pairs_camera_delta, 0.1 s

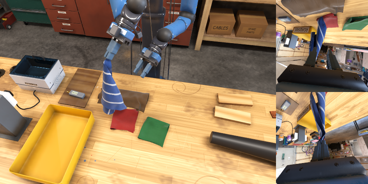R -115 -144 782, -50 84 20, 72 53 -45, 2. L 8 -93 972, -55 84 -1, 77 50 -41, 34. Camera 1799, -4 -62 -78

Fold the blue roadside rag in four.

R: position x=+7 y=+5 z=-4 rotation rx=-0.7 ry=+2.8 rz=+4.2 grip=-2 | L: position x=-9 y=-2 z=-3 rotation rx=-2.2 ry=+1.6 rz=+4.6
